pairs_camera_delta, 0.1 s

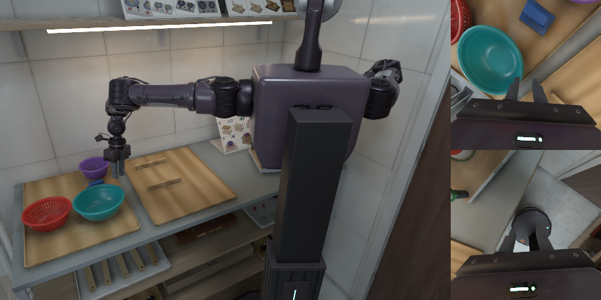R 329 50 1308, -2 88 48, 91 22 -36, 42. L -448 101 1261, -8 94 32, 38 -27 89, 26. Base. Camera 823, 2 -88 -48

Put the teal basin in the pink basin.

R: position x=+0 y=+0 z=+0 rotation rx=+0.0 ry=+0.0 rz=+0.1 | L: position x=-15 y=+7 z=-5 rotation rx=-0.6 ry=-0.5 rz=+0.6 | base forward=+0 left=+0 turn_left=+0.0
